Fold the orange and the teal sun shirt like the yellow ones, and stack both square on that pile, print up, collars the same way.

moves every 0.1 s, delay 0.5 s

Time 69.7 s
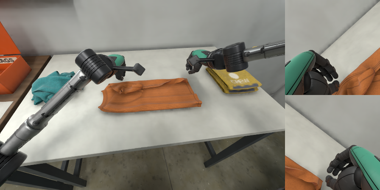C548 R554580365497596528489472595006t516538623i521558624m504560624r487559622l472561609e596492272 L479580351503596528493528404005t516463623i520443624m504442625r487441621l472439610e416578270 E496536

R492508510495500499500t501510497i499495499m500497499e498516512 L506507508495498500500t500504502i500498501
R492507511495500499500t499496502i500501501m500501501e498516511 L506507509495498500500i500499501
R492507510495500500500e498518512 L506507509495498500500t500503501
R492508510495500500500e498518511 L506508509495497500500
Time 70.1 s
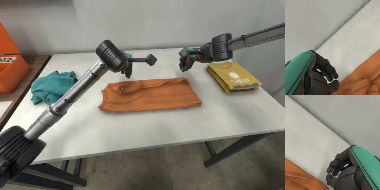C548 R548583371498598518487481597000t516542621i521556624m504558625r487559622l472561609e588493279 L485583357501598518498518402003t515461623i521444624m504442624r487441621l472439610e424576275 E496536

R492506510495500499500m500501500e498518510 L506506509495497500500
R492507510495500499500e496521512 L506507508495498500500
R493508510495500499500e498522510 L505508508495498500500
R496507505e501516506 L503507505
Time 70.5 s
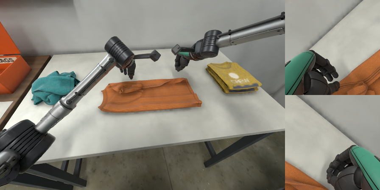C548 R545586375499599510487490599000t515542623i521556625m504557625r487559622l472561609e587500284 L487586361500599510501510401008t515465625i521442625m504442625r487441621l472439610e430574279 E496536

R499506500e503510501 L502507500
R500507497 L500509497
R500505498 L500506499
R500507498 L499507499
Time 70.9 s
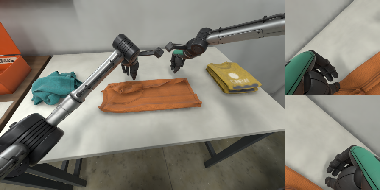C548 R541590380500600502487498599007t514536625i521558626m504559625r487559622l472561609e585509289 L490590364500600502505502400008t515465625i521442626m504442625r487441621l472439610e435571282 E496536

R500507498 L500508499
R500507498 L500508499
R500506498 L500507498
L500504499
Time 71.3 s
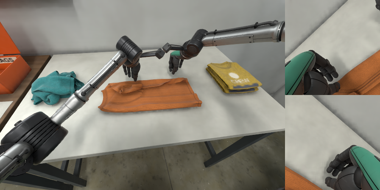C548 R541593380500600501487499599008t514536625i521558626m504559625r487559622l472561609e586512290 L491594364500600501506501400008t515465625i521442626m504442625r487441621l472439610e436572281 E496536

hold
hold
R500500500
hold
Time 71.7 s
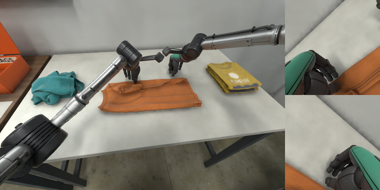C548 R541596379500600501487500599008t514536625i521558626m504559625r487559622l472561609e586512290 L490597364500600501506501400008t515465625i521442626m504442625r487441621l472439610e435574280 E496536

hold
R500499496 L500500496
R501499493 L501500492499500499500
R502499491 L501500490
R501500491 L501499490
R501500492499500500500 L500500491
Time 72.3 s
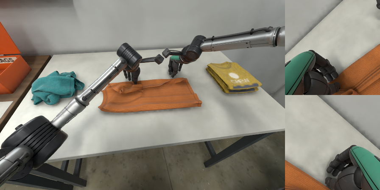C548 R541597379500600501487499599008t514536625i521558626m504559625r487559622l472561609e586513290 L491598364500600501506501400008t515465624i521442626m504442625r487441621l472439610e435574280 E496536

R501500492 L500500491
R501500491 L501499491
R501499491 L501499491
R501499492 L501500491
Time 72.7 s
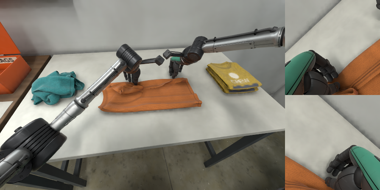C548 R541597376500600501487499599008t514536625i521558626m504559625r487559622l472561609e588511289 L491598360501600500506500400008t515465624i521442626m504442625r487441621l472439610e434575278 E496536

R501500492 L501500491
R502500491 L501499491
R502500492 L501500492
R501500495 L501500495
